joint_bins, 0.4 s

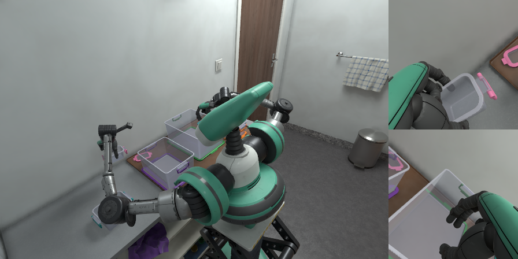R joints 122 84 -85 131 81 -73 41, 462 -248 242, 13 3 -99, 98 17 14, 33, tips 15 22 124, 24 71 125, 7 71 125, -10 40 66, -21 39 60. L joints 82 46 -43 91 59 -88 23, 626 250 210, 0 0 -100, -99 13 0, 33, tips 15 -15 124, 15 -81 125, 6 -45 63, -10 -42 56, -22 -42 51. Torso joints 194. Base. Camera -286 542 866, 61 -58 -54, -71 -70 -6

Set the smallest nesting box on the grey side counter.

128 128 128 128 128 128 128 89 128 128 128 128 128 128 128 128 128 128 128 128 128 128 128 87 171 132 157 133 159 139 48 128 128 128 128 128 128 128 128 128 128 128 128 128 128 128 128 128 128 128
